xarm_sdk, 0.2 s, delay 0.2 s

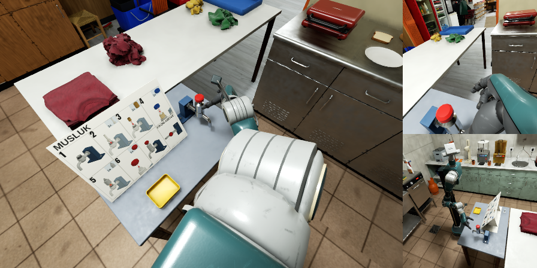R 319 -504 216, 70 -4 -71, -6 -100 0, 63, tips 15 -8 124, 15 97 125, 6 44 75, -9 41 66, -21 39 60. Base. Head -57 57. Camera 87 -62 728, 29 -45 -84, -84 -54 0
arm.set_servo_cartesian([318.8, -503.8, 215.6, 179.7, -44.9, -3.1])
arm.set_gripper_position(562)
arm.move_thumb(15.2, -8.2, 124.1)
arm.move_index(14.9, 96.8, 125.5)
arm.move_middle(6.0, 43.7, 74.8)
arm.move_ring(-9.5, 40.6, 66.1)
arm.move_little(-21.1, 39.3, 60.0)
base.move(0.0, 0.0, 0.0)
head.move(-57.3, 57.2)

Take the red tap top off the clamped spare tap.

arm.set_servo_cartesian([369.3, -502.4, 189.6, 179.7, -44.9, -3.1])
arm.set_gripper_position(356)
arm.move_thumb(15.4, 10.9, 124.6)
arm.move_index(14.9, 82.7, 125.4)
arm.move_middle(6.4, 43.6, 74.8)
arm.move_ring(-9.5, 40.7, 66.1)
arm.move_little(-20.7, 38.6, 60.1)
head.move(-57.3, 57.1)
